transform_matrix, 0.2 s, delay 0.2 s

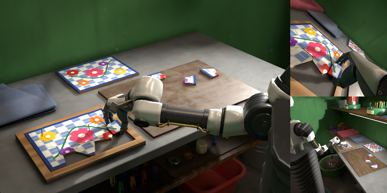R 585 -256 886, 15 -11 -98, 81 -56 18, 46, tips 14 16 125, 24 77 125, 6 78 126, -10 43 56, -22 42 51. Base. Camera 218 756 1599, 23 -84 -49, -97 -25 -1
matrix: 0.565 0.812 0.146 0.585 0.825 -0.555 -0.106 -0.256 -0.005 0.180 -0.984 0.886; gripper: 0.046; thumb: 0.014 0.016 0.125; index: 0.024 0.077 0.125; middle: 0.006 0.078 0.126; ring: -0.010 0.043 0.056; little: -0.022 0.042 0.051
base: 0.000 0.000 0.000

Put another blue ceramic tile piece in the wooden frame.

matrix: 0.565 0.813 0.138 0.585 0.825 -0.556 -0.098 -0.256 -0.003 0.169 -0.986 0.900; gripper: 0.053; thumb: 0.014 0.013 0.125; index: 0.024 0.080 0.125; middle: 0.006 0.080 0.126; ring: -0.010 0.042 0.058; little: -0.022 0.041 0.052
